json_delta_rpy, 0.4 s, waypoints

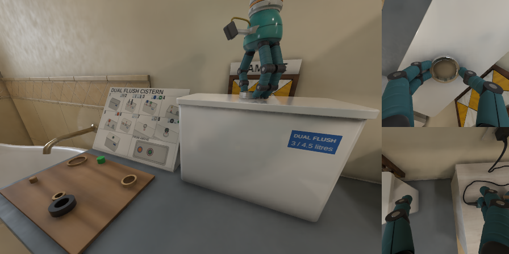R 515 -315 1110, 58 -8 -81, -4 -100 7, 126, tips 0 -75 145, 12 74 147, -12 74 146. L 549 24 1053, 1 0 -100, 84 54 1, 50, tips 0 34 145, 12 -33 146, -12 -33 146. Base. Head 23 20. Camera 194 36 1075, 87 37 -34, 39 -92 0

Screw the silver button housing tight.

{"right": {"position": {"x": 0.0, "y": 0.7, "z": 0.9}, "thumb": {"thumb_x": 0.0, "thumb_y": 0.8, "thumb_z": 0.0}, "index": {"index_x": 0.0, "index_y": -0.2, "index_z": 0.0}, "middle": {"middle_x": 0.0, "middle_y": 0.6, "middle_z": -0.4}}, "left": {"position": {"x": -0.3, "y": -1.1, "z": -1.3}, "rotation": {"roll": 0.4, "pitch": 0.2, "yaw": -50.0}, "grip": 0.28, "thumb": {"thumb_x": 0.0, "thumb_y": -18.1, "thumb_z": -5.0}, "index": {"index_x": 0.0, "index_y": 14.7, "index_z": -2.9}, "middle": {"middle_x": 0.0, "middle_y": 14.9, "middle_z": -3.0}}, "base": {"forward": -0.1, "left": -0.1, "turn_left": 0.0}, "head": {"pan": 0.5, "tilt": -0.1}}
